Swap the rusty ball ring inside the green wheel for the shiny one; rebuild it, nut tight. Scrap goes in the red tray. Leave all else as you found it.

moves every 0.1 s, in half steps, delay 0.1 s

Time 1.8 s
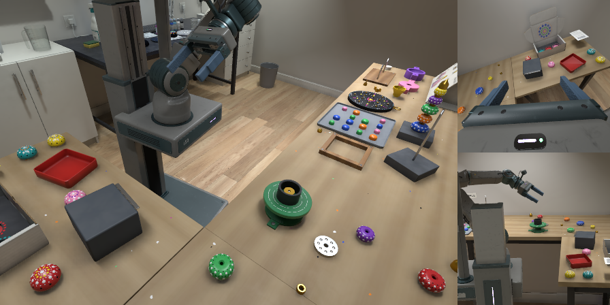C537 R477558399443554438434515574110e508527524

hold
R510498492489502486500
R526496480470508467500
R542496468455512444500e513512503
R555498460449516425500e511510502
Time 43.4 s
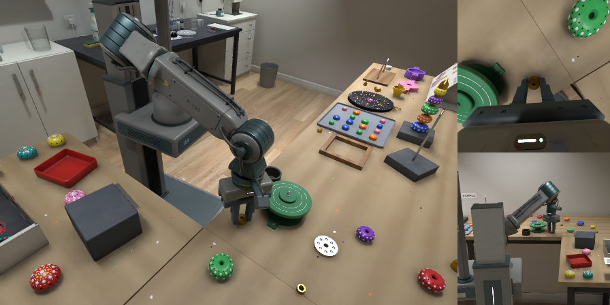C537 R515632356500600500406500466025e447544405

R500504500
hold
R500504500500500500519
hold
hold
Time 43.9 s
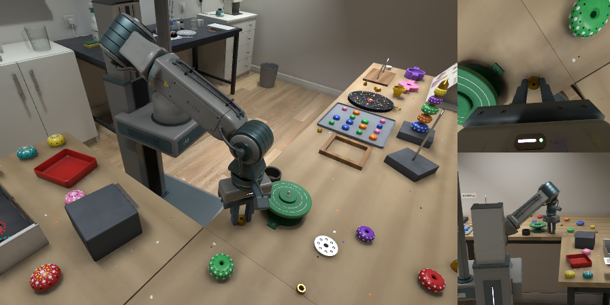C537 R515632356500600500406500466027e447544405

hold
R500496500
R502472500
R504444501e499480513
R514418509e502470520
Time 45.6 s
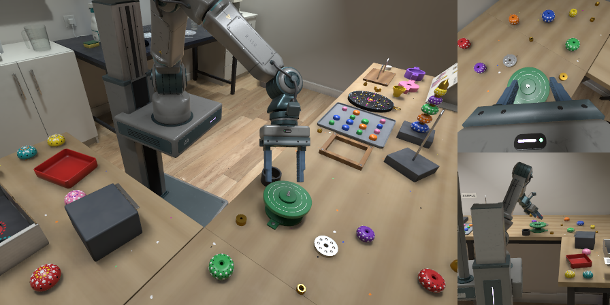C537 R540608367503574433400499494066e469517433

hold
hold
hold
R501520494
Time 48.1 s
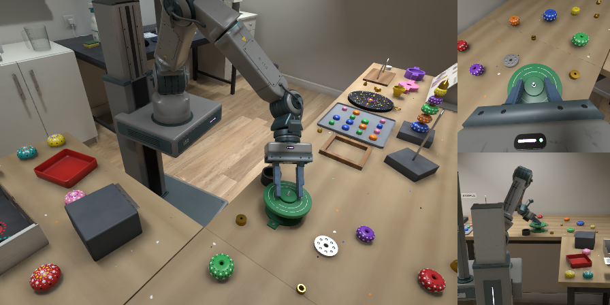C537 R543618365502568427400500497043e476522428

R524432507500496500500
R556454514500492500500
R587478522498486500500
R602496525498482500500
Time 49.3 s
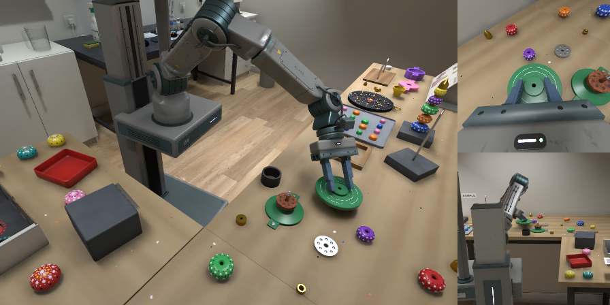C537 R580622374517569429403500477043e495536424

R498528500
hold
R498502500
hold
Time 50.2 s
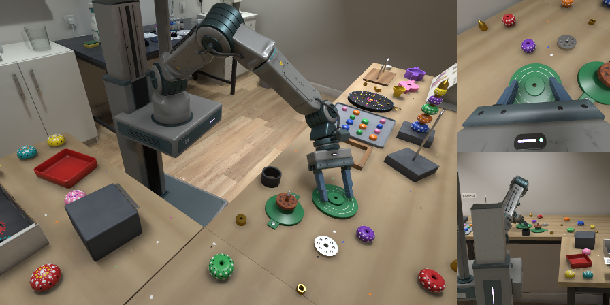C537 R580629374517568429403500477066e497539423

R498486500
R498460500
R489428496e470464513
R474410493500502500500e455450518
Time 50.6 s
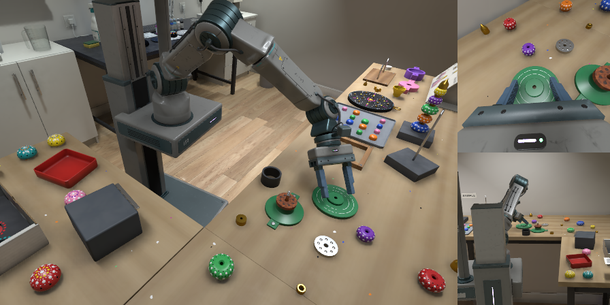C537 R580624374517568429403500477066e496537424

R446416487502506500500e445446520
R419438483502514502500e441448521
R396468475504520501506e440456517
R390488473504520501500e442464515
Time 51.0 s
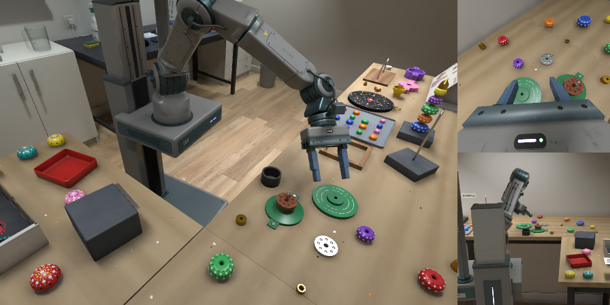C537 R567609371512569429401500483066e486527428

R392508474504518501500e449472509
R401526476504516501500e460484503
R427548483502512500500e479500490
R463570490e503522475
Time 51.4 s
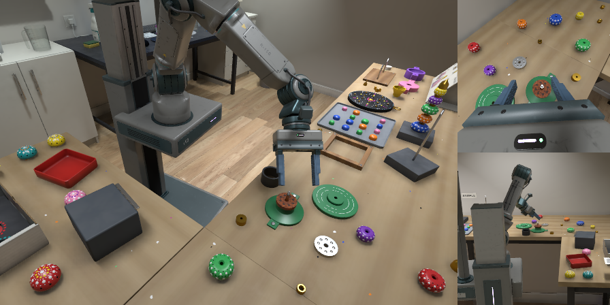C537 R546611365503571430400500495072e475520430

R491572498
R502552500
R500526502
hold
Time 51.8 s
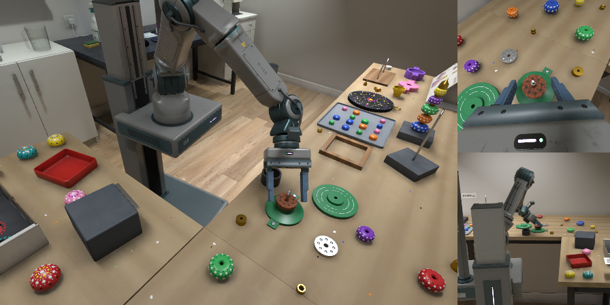C537 R544624365503571430400500497072e477525425

hold
hold
R500500500500500500460
R500500500500500500460
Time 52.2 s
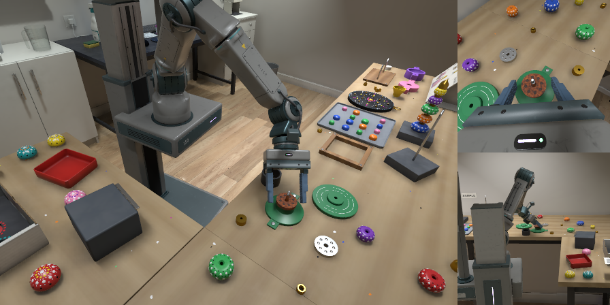C537 R543624365503571430400500497067e477525425

R500500500500500500460
R500500500500500502490
R500496500500500502490
R500490498500500500490
R500486498
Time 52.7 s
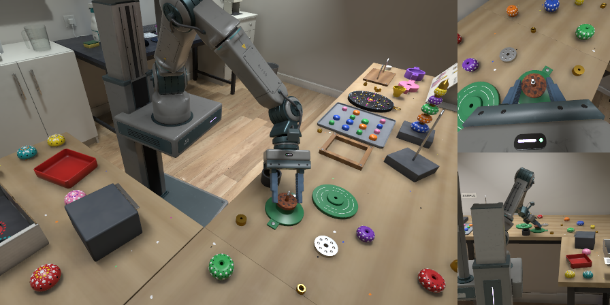C537 R543624365502571430400500497051e477525425

hold
hold
hold
hold
R498484498498530500500
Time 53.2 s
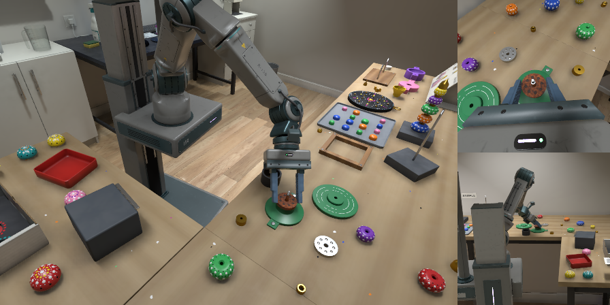C537 R543624365502572431400500497051e477525425

R498482498498558498500e549528491
R498482500496574499500e563540488
R498484502496574499500e563546488
R498484502496574499500e563550488
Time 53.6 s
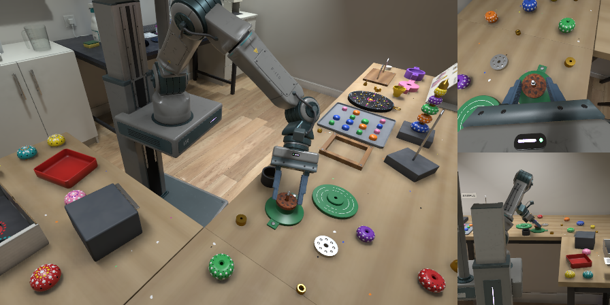C537 R543624365480572434404499529051e485530423

R499484504496564499500
R500482502496516499500
R502482500496462501500
R503482497498432500500
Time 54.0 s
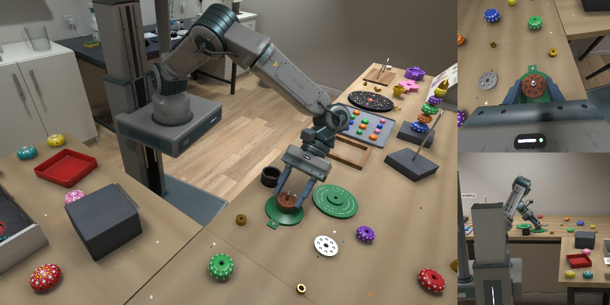C537 R542623365456572446422499562050e494538421

R503482497498426500500e432442519
R503482497498426500500e428448518
R502482500498436500500
R500482500496484501500
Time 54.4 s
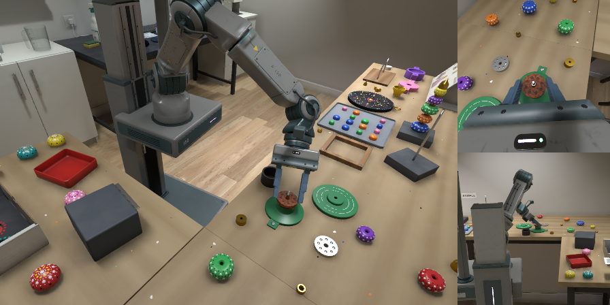C537 R543622364489572432401501517050e481527424

R498482500496538501500
R498482500498568500500
R497482503498574500500e563546486
R497484503496574499500e562552485
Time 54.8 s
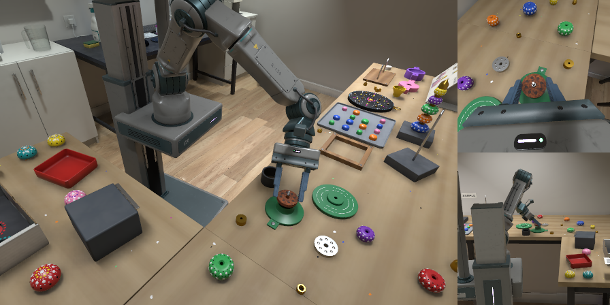C537 R543621364479572434404499529050e484529424

R499484504496564499500e555548488
R500484502496516499500e515506501
R502484500498462500500e468464513
R504484499498432500500e441442521
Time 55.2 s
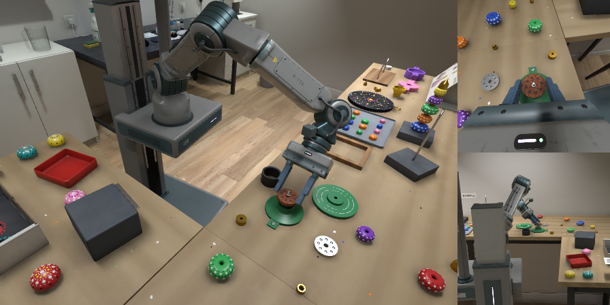C537 R542620365456572446422499562050e493537422

R502484498498428500500e433442523
R502484500498426500500e432446525
R502482500498430502500e434454525
R502478502498456502500e455468520
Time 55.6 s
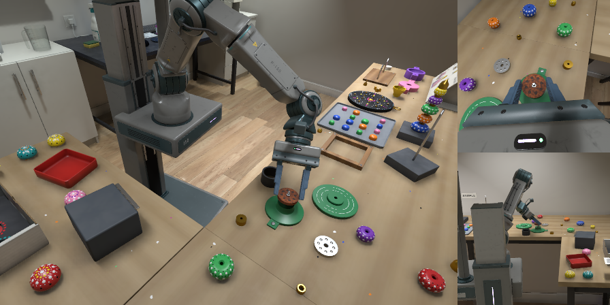C537 R543619364489572432401501517050e480526426

R500472502498482500500
R500464502
R498468502
R500486500
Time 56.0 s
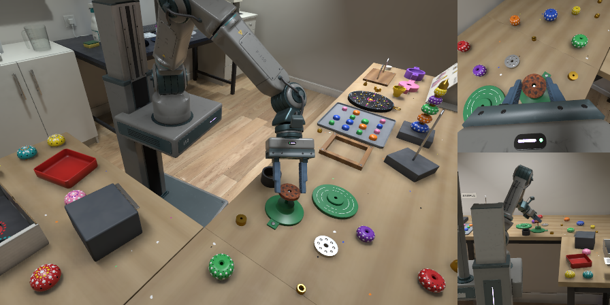C537 R543614365503571430400500497050e474521429

R500496500
hold
hold
R494470501
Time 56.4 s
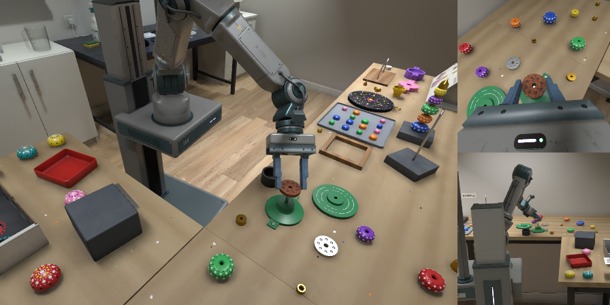C537 R543612365502572430400500497050e473520430

R484440499500502500500
R451426500498510500500
R420438501500520500500e457460548
R396462500500526500500e455464547
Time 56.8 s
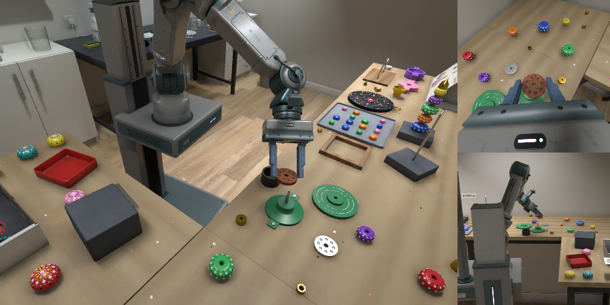C537 R537602364499571430400500501050e470515435

R384484501500528500500e460470543
R378498502500528502500
R378500504500528502500
R378500506500528500500
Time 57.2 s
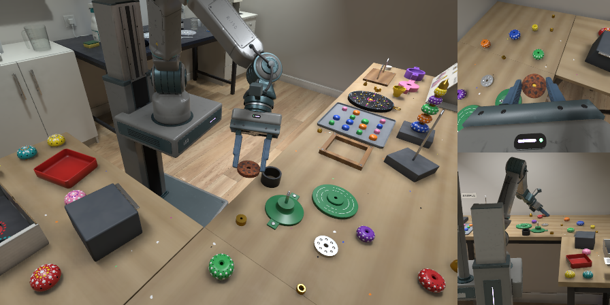C537 R513598364486571431402500520050e461508445

R379500510500530500500
R380500512500530500500
R380500514500530500500
R379500516500530500500
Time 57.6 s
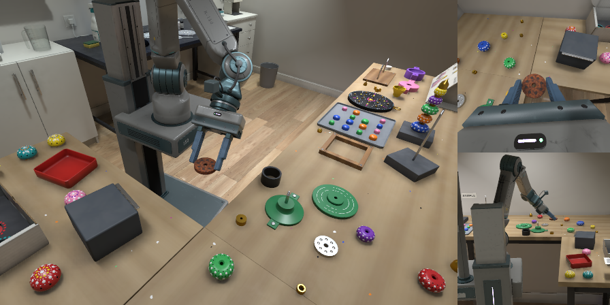C537 R489598366472571436408500540050e456504454

R379498520500530500500
R382498521500530500500
R382498523500530502500
R383500525500528502500
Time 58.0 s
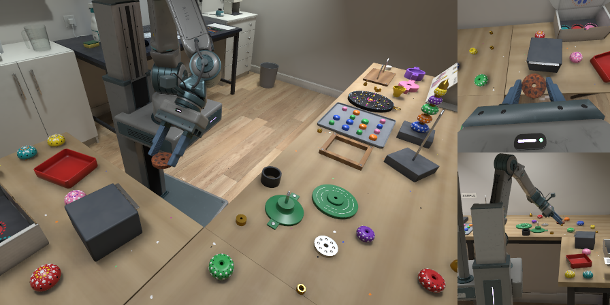C537 R464598370459571443419501558050e454502463

R384500529500526500500
R384498533500526500500
R387498535500526500500
R387500537500526500500
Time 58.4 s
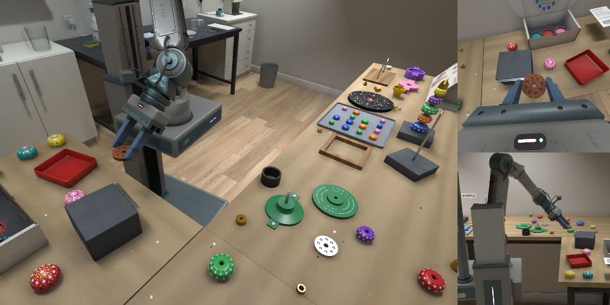C537 R440598375449571451431500572050e452500469

R388500541500526500500
R389498546500526502500
R390500548500526502500
R392502550500528500500
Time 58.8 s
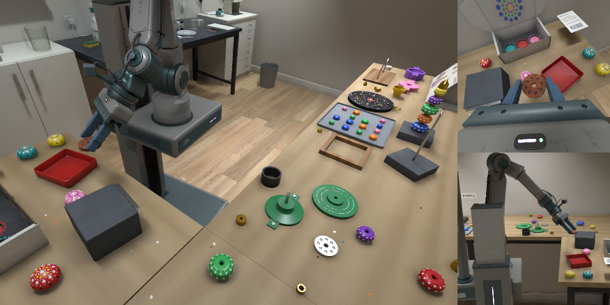C537 R417598384441571462445500584050e451500474

R396510551500528500500
R414540545500524500500
R434570535500518500500e458510450
R461578519
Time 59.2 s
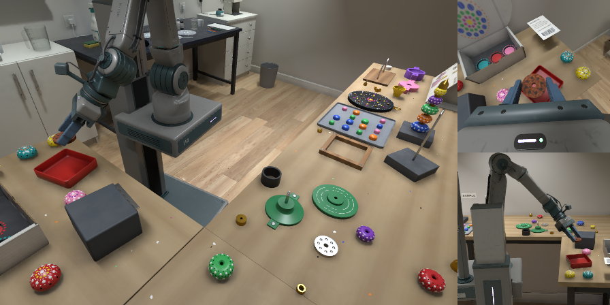C537 R397604393436571473461500592050e448500473

R482568510
R498540502
hold
hold
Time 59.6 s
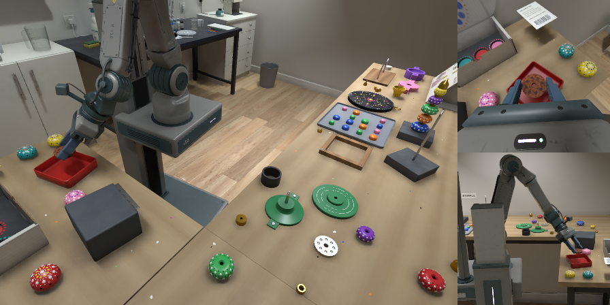C537 R394616395435571474464500593050e441502462

hold
hold
hold
R496524499
R489550496
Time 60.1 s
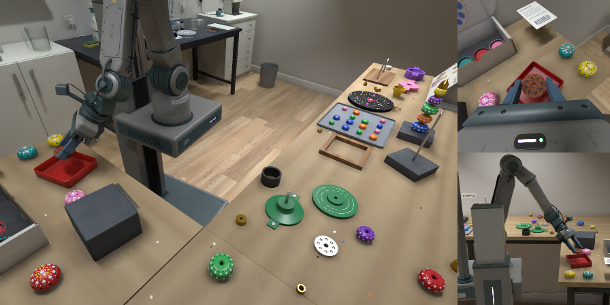C537 R394615395435571474464501593050e441502462

R487566495
R489562496500500502500
R494546499
R498530498
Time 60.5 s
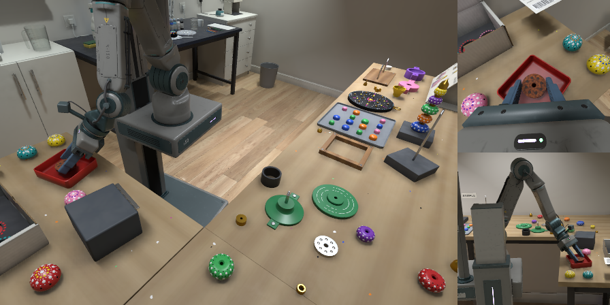C537 R391628394434571474464500593050e434507451

R500514500
hold
hold
R500506502502500498510
hold
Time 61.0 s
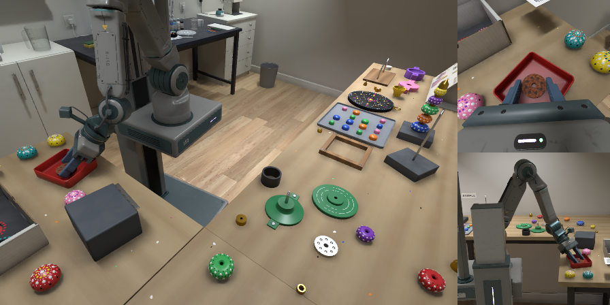C537 R391630394434570474464500593050e432509447

R500504502
hold
R500500502
R500474502
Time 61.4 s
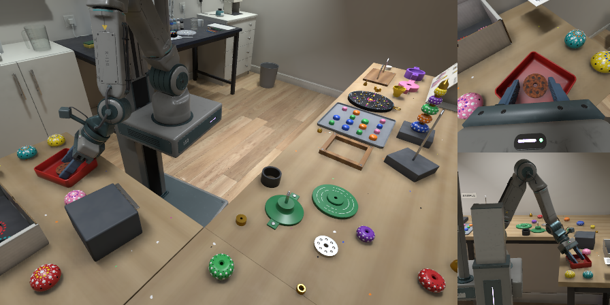C537 R391630394434571474464500593060e432509447

R500442502
R502408502
R506392499
R518390490500498500500
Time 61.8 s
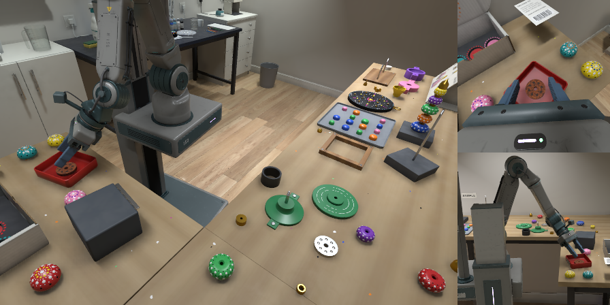C537 R391617394435571474464500593060e438504457

R537400482500494500500
R567428467500488500500
R589458456500482502512
R602484451500480502500
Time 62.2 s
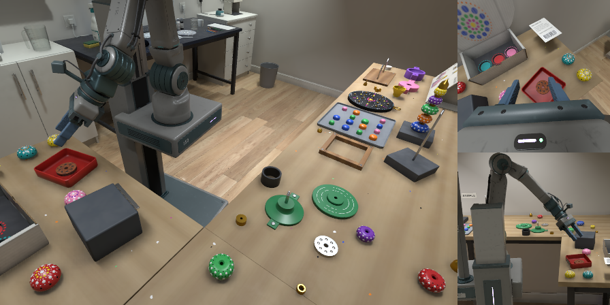C537 R401599390436571471458500591060e448500473

R606496449500480500500
R608500450500480500500
R608502452500480500500
R609500454498480500500e499506467
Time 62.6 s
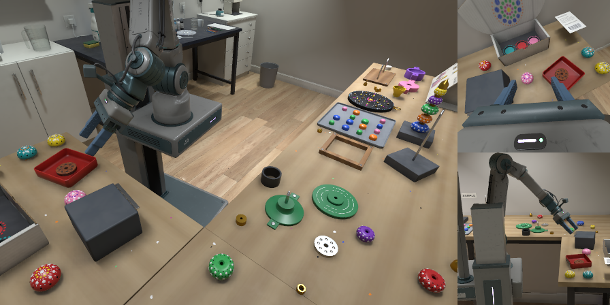C537 R423598380440571462446500584072e450500471

R609502456498480500500
R607500456498482500500
R610502458500482500500
R612500459500480500500
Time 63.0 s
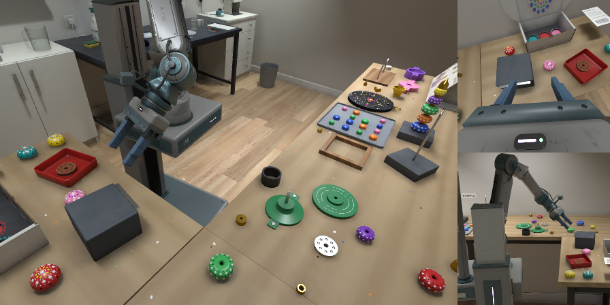C537 R445598371446570453435500576072e450501463

R612500461500480500500
R612500461498480500500
R612500461498478500500e513520448
R613500463498476500500e513522448
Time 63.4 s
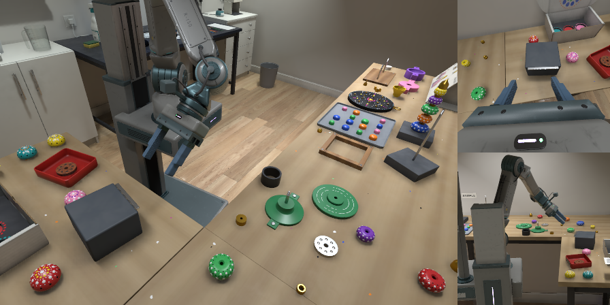C537 R468598363452570446425500566072e453504453

R613498465498476500500
R614498467498478500500
R614500467498478500500
R614500467498476500500
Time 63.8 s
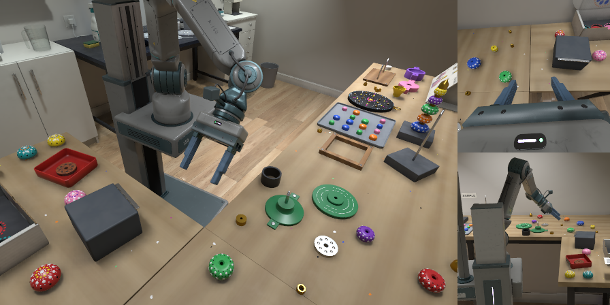C537 R492598356461569439415500553072e458509443

R616500469498478500500e535532452
R616498471498478500500e537536451
R614500471498478500500
R615500473498478500500
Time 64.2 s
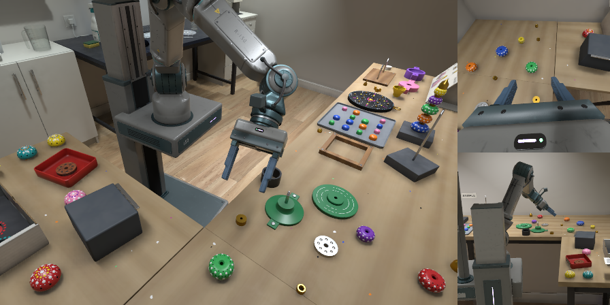C537 R516598350471568433408500539072e465516433

R617500475500478500500
R617500473500478500500e552546464
R615502473498478500500e554550466
R613512476498478500500e556552467
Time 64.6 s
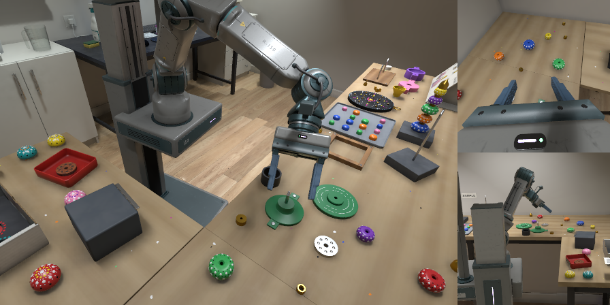C537 R539598345481568429403500525072e476524425

R608528477498478500500e557554471
R586558481498482498500e553558472
R560582485498490498500e545562474
R533584491
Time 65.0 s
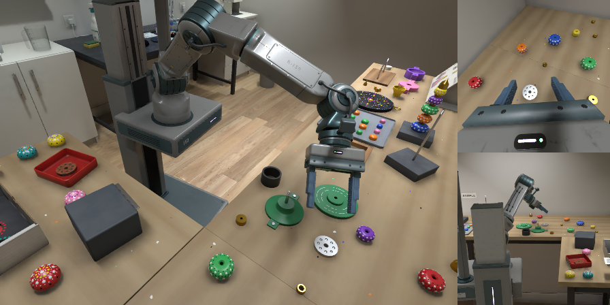C537 R559607341491567427401500512072e488536419

R513570495
R502540502
hold
R498500500
